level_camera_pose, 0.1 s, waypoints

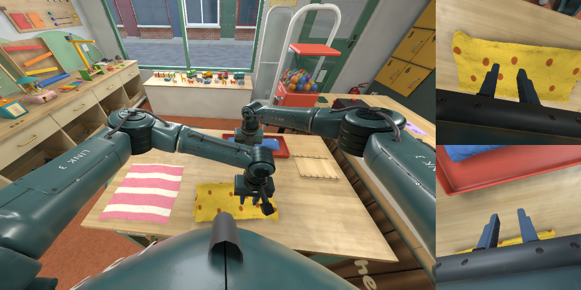R 125 483 455, 1 100 0, 100 -1 -6, 31. L 105 485 226, 0 100 -1, -100 0 7, 31. Base. Head 2 44. Camera 1369, 0 69 72, 100 0 0
R531621364501600500600499494031 L526621307500600499400500507031 B500500500 E500500

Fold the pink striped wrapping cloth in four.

R531621364500600500600500493031 L526621307500600500400500506031 B500505500
